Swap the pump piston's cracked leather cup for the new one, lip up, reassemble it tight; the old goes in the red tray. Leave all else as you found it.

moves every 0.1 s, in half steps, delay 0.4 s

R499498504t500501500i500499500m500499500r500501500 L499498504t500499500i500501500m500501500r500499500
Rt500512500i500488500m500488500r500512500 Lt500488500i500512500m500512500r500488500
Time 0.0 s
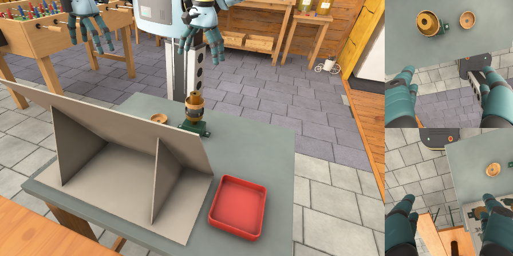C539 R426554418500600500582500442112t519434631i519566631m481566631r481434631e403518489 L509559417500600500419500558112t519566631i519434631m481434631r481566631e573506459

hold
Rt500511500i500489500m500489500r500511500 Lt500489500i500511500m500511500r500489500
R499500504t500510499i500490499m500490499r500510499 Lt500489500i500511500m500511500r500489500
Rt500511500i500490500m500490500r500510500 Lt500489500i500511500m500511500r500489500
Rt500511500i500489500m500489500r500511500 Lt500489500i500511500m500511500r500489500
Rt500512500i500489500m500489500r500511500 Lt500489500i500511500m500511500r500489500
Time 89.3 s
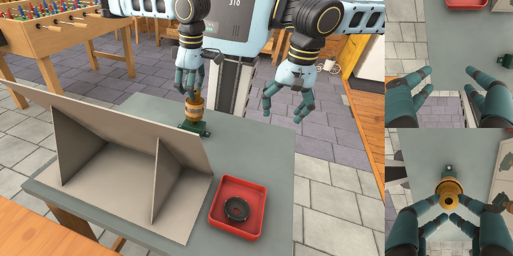C539 R501577389500600501461501408025t518480631i519521631m481508627r481492627e442528438 L561576364500600500407500537056t519536631i519463631m481464631r481537631e633524390

R518498513500636500500i502486495
R521498509500644500500i501486495e511486494
R521498505500648500500i501486496
R522498500500650502500i501486496
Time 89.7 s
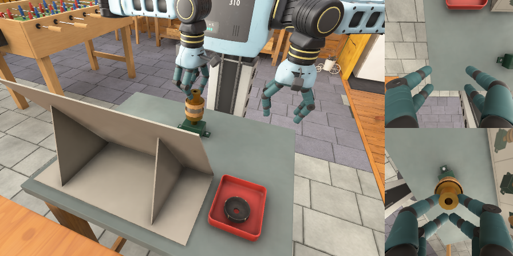C539 R502577391500600501421500439025t518480631i519520631m481507627r481492628e442528438 L561576364500600500407500537056t519536631i519463631m481464631r481537631e633524390

R521498495500650502500t500509498i501486496m500501500
R520500491500650502500i501486496
R516500486500648500500t501508498i501486495r500499500
R513500484500648500500t501507498i501487496m500501501
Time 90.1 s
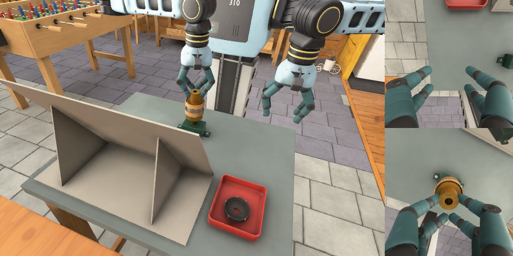C539 R505577392500600501400500509025t518480631i519521631m481507627r481492628e443526437 L561576364500600500407500537056t519536631i519463631m481464631r481537631e633524390

R509498481500648500500i501488496m500502501r500498501
R503500480500650502500t500506498i501488496r500498501
R499500480500650502500i501488496
R493500481500650502500i501488496
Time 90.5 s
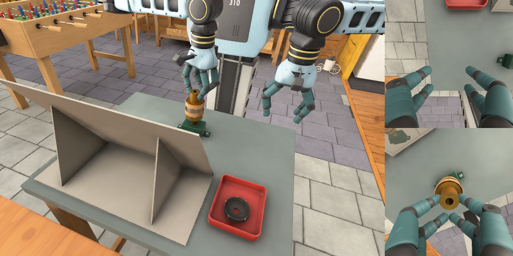C539 R509577390500600501443499582025t518481631i519521631m481508627r481492628e447524435 L561576364500600500407500537056t519536631i519463631m481464631r481537631e633524390

R489498482500648502500i501488496
R484498483500648502500t500507498i501487496m500499500r500501500
R482498487498648502500i501486495m500499499r500501499
R479498493498650502500i501486495
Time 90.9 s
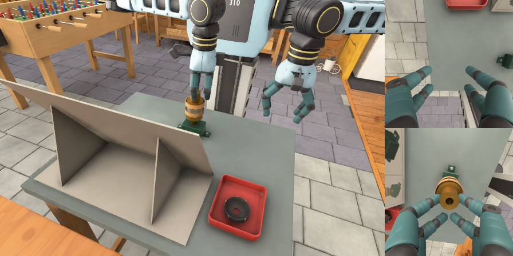C539 R509578386500600501537499593025t518480631i519521631m481510628r481490628e450522434 L561576364500600500407500537056t519536631i519463631m481464631r481537631e633524390

R478498497498650500500i501486495
R477498502500648500500t500508498i501486496r500501500
R481500503500622500500t500504499i501493498
R487500504500576500500t500501500i500501500r500500501
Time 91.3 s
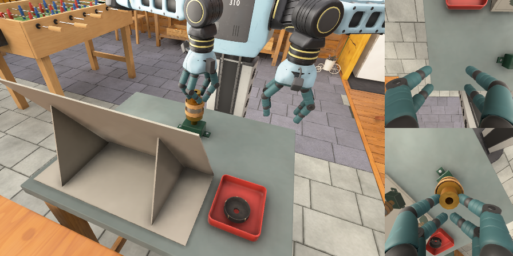C539 R507578383500600501591500542025t518480631i519521631m481509628r481491628e450521434 L561576364500600500407500537056t519536631i519463631m481464631r481537631e633524390

Rt500498499i500503500m500502500r500497500
R497500504500508500500t500497500i500505500m500505501r500495500
R500500502500498500500t500493499i500508500m500512502r500488501
R502498502500492500500t500493500i500505500m500514503r500487502
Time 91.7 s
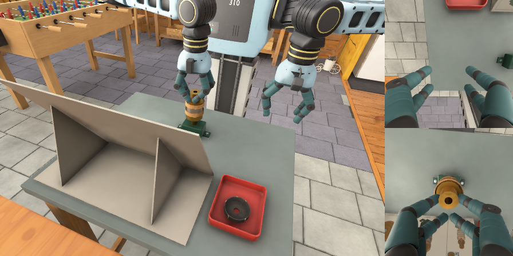C539 R503578383500600501594500465025t518479632i519520631m481509627r481491628e448519435 L561576364500600500407500537056t519536631i519463631m481464631r481537631e633524390

R506498501500464500500t500497500i500502500m500512503r500488503
R512498500500418500500m500508502r500492502
R518500501500378500500m500505501r500495501
R522500503500358498500
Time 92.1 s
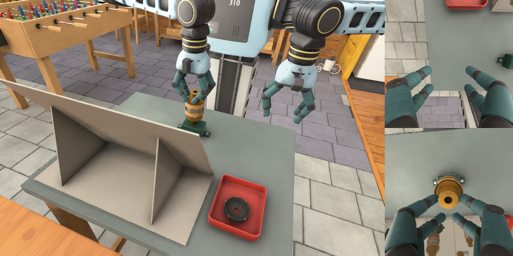C539 R503578383500600501591500459038t518473631i519527631m481517629r481482629e448519436 L561576364500600500407500537056t519536631i519463631m481464631r481537631e633524390

R523500510500350498500
R520498515500348498500
R517498519498348498500m500501500
R515498523498348498500
